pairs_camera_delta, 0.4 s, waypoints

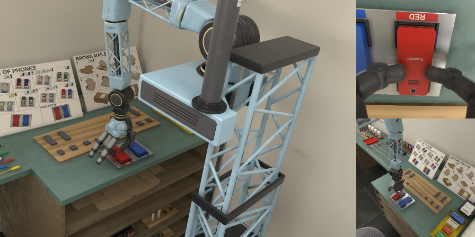R -269 148 1695, -13 87 48, -72 26 -65, 25, tips 0 -25 158, 30 122 159, 0 23 161, -30 121 160. Camera 1022, 13 -86 -49

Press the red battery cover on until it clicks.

position x=+19 y=-67 z=-36 rotation rx=-0.1 ry=+0.0 rz=+0.1 grip=+34 thumb thumb_x=+0 thumb_y=-17 thumb_z=+8 index index_x=+0 index_y=+3 index_z=-3 middle middle_x=+0 middle_y=+17 middle_z=+8 ring ring_x=+0 ring_y=+3 ring_z=-2
